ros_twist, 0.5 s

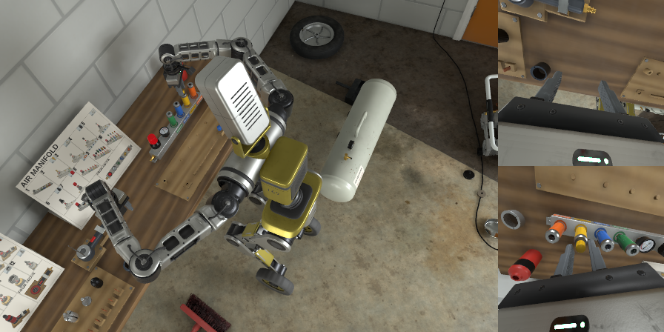R 530 -223 945, 0 0 -100, -40 92 0, 27. L 399 375 957, 0 0 -100, 0 -100 0, 70. Base. Camera -395 591 2234, 32 -40 -86, -88 -46 -12

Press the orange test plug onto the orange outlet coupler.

right_twist: {linear: {x: -0.156, y: 0.006, z: 0.012}, angular: {x: 0.00, y: -0.01, z: 0.47}}
right_gripper: {position: 0.030}
left_twist: {linear: {x: 0.000, y: 0.000, z: 0.000}, angular: {x: 0.00, y: 0.00, z: 0.00}}
left_gripper: {position: 0.070}
cmd_vel: {linear: {x: 0.000, y: 0.000}, angular: {z: 0.000}}
